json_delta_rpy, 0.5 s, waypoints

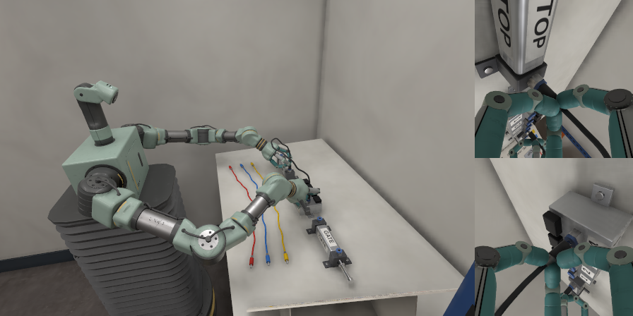R 742 -115 88, 67 45 -59, -73 55 -40, 9, tips 0 -15 132, 11 6 130, -9 3 132. L 742 120 82, 71 -44 -55, 68 64 36, 1, tips 0 12 133, 2 -1 127, -10 -6 134. Base. Camera 419 -860 718, 7 87 -49, 99 -13 -9

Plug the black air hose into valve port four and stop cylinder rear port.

{"right": {"position": {"x": 1.5, "y": -0.3, "z": -23.8}, "rotation": {"roll": -0.1, "pitch": 0.6, "yaw": -0.1}, "grip": 0.00, "thumb": {"thumb_x": 0.0, "thumb_y": 6.7, "thumb_z": -3.8}, "index": {"index_x": -4.0, "index_y": -1.7, "index_z": -1.5}, "middle": {"middle_x": 9.1, "middle_y": -3.9, "middle_z": -5.6}}, "left": {"position": {"x": -0.8, "y": -0.2, "z": -17.2}, "rotation": {"roll": 0.1, "pitch": 1.6, "yaw": 0.1}, "grip": 0.00, "thumb": {"thumb_x": 0.0, "thumb_y": -12.6, "thumb_z": -9.0}, "index": {"index_x": -7.3, "index_y": 4.2, "index_z": -5.4}, "middle": {"middle_x": 16.7, "middle_y": 9.5, "middle_z": -14.4}}, "base": {"forward": 0.1, "left": 0.0, "turn_left": 0.0}}
